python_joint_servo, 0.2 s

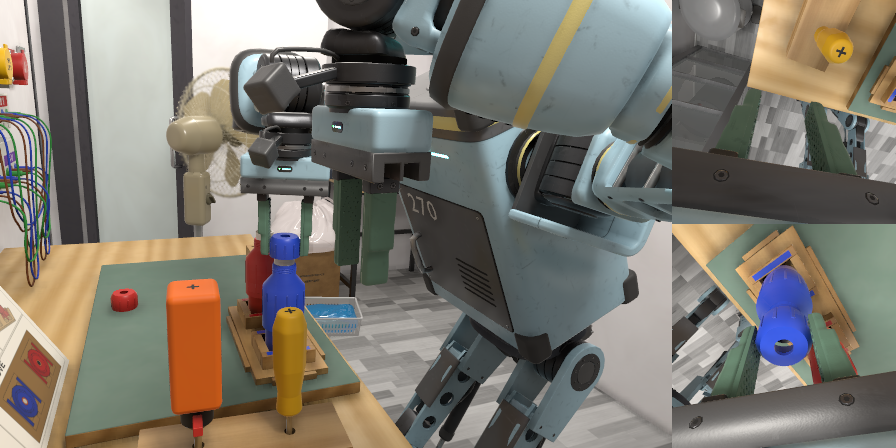R joints 123 -4 -83 84 -82 97 -160, 421 106 188, 0 0 -100, 93 -36 0, 41. L joints 132 67 -82 109 -76 110 -132, 431 365 256, -1 1 -100, 5 -100 -1, 39. Torso joints 422. Base. Camera 593 705 383, -37 -90 -25, -93 37 5
right.servo_j([2.152, -0.072, -1.457, 1.462, -1.437, 1.686, -2.792])
right.gripper.move(0.041)
left.servo_j([2.295, 1.163, -1.433, 1.900, -1.319, 1.926, -2.305])
left.gripper.move(0.039)
torso.move(0.422)
base.move(0.000, 0.000, 0.000)

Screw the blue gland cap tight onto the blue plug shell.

right.servo_j([2.134, -0.069, -1.471, 1.471, -1.452, 1.670, -2.789])
right.gripper.move(0.036)
